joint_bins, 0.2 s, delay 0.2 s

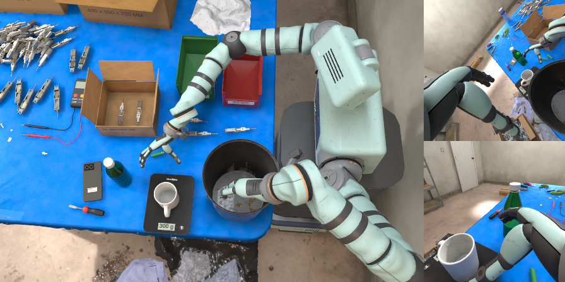R joints 84 24 -75 72 -128 31 -104, 601 142 164, -11 72 -68, 99 16 1, 81, tips 12 -22 96, 18 101 97, 3 102 98. L joints 57 136 -5 122 156 -90 62, 322 302 491, 0 0 -100, -100 0 0, 81, tips 13 10 103, 18 -89 104, 3 -89 105. Torso joints 218. Camera 359 514 1361, 6 -37 -93, -100 -8 -3

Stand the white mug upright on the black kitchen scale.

128 128 128 129 127 128 129 254 128 128 128 128 128 128 128 128 128 128 128 128 128 128 128 128 255 128 128 128 128 128 128 128 128 128 128
